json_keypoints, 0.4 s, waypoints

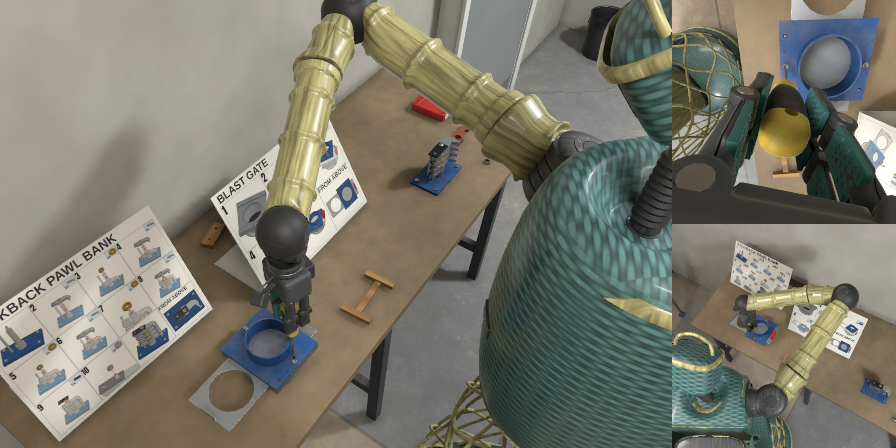R 536 -68 1099, 0 0 -100, 68 -73 -1, 31. Base. Camera 377 542 2028, 8 -67 -74, -99 -12 0
{"arm": {"points": [536.8, -68.1, 1219.0, 518.9, -49.1, 1099.1, 553.5, -86.4, 1098.8]}, "base": [0.0, 0.0, 0.000]}

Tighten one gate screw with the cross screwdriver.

{"arm": {"points": [536.5, -69.2, 1220.4, 525.9, -57.9, 1100.5, 546.2, -79.8, 1100.4]}, "base": [0.2, 0.0, 0.000]}
